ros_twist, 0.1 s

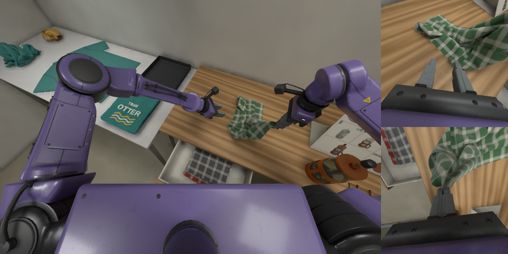R 351 -346 1098, 0 0 -100, 90 -43 0, 2. L 498 -156 974, 22 -75 -62, -96 -28 0, 38. Base. Head 0 62. Camera 114 0 1521, 47 0 -88, 0 -100 0

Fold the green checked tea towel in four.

right_twist: {linear: {x: 0.000, y: 0.000, z: 0.000}, angular: {x: 0.00, y: 0.00, z: 0.00}}
right_gripper: {position: 0.001}
left_twist: {linear: {x: 0.000, y: 0.000, z: 0.000}, angular: {x: 0.00, y: 0.00, z: 0.00}}
left_gripper: {position: 0.038}
cmd_vel: {linear: {x: 0.000, y: 0.000}, angular: {z: 0.00}}
head: {pan: 0.00, tilt: 0.00}
